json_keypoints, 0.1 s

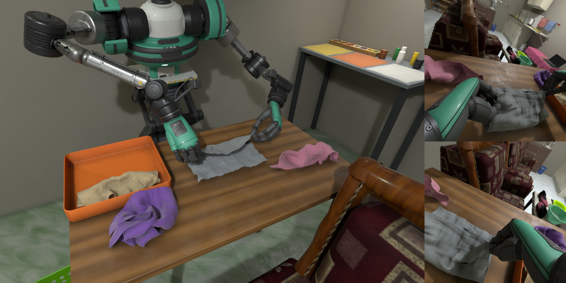R 572 -95 72, -16 30 -94, 99 0 -17, 0, tips 14 40 125, 22 51 126, 3 50 126, -12 47 122, -27 49 109. L 550 131 69, -10 -82 -57, -98 0 17, 0, tips 16 -43 122, 21 -56 124, 4 -58 124, -12 -55 122, -28 -56 109. Base. Camera 1140 -333 541, -73 38 -56, 46 89 1
{"right": {"points": [591.5, -131.0, 185.1, 562.3, -94.6, 74.1, 582.1, -94.5, 70.8], "thumb": [13.6, 40.0, 125.3], "index": [21.7, 51.2, 125.9], "middle": [3.1, 50.4, 126.0], "ring": [-12.3, 46.8, 122.0], "little": [-27.2, 48.9, 109.2]}, "left": {"points": [562.2, 229.3, 136.5, 540.4, 131.2, 70.3, 560.1, 131.2, 66.8], "thumb": [15.5, -42.7, 121.5], "index": [20.7, -56.4, 124.2], "middle": [3.8, -57.6, 124.4], "ring": [-12.5, -54.6, 121.7], "little": [-27.8, -56.1, 109.2]}, "base": [0.0, 0.0, 0.000]}

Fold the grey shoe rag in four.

{"right": {"points": [600.9, -132.1, 178.6, 568.4, -95.6, 68.5, 588.0, -95.5, 64.6], "thumb": [15.9, 56.8, 119.9], "index": [20.4, 41.8, 122.2], "middle": [3.9, 45.6, 123.6], "ring": [-12.3, 47.1, 122.0], "little": [-27.1, 49.7, 109.2]}, "left": {"points": [573.3, 229.1, 134.1, 549.3, 132.0, 67.0, 568.8, 132.1, 62.9], "thumb": [15.8, -45.3, 120.5], "index": [20.5, -53.6, 123.2], "middle": [3.8, -58.0, 124.2], "ring": [-12.5, -54.5, 121.8], "little": [-27.7, -56.0, 109.2]}, "base": [0.1, 0.0, 0.000]}
